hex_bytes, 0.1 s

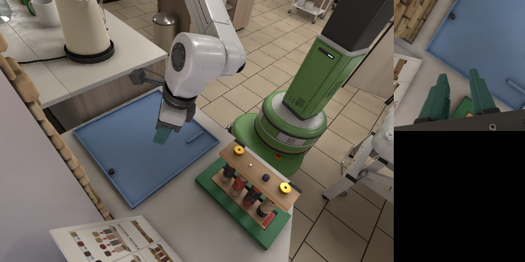R -42 421 334, -28 96 1, 3 0 100, 30. Base. Camera 1366, 8 77 64, 99 -11 0

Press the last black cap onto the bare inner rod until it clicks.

8C28378EB854853738AD1800800800
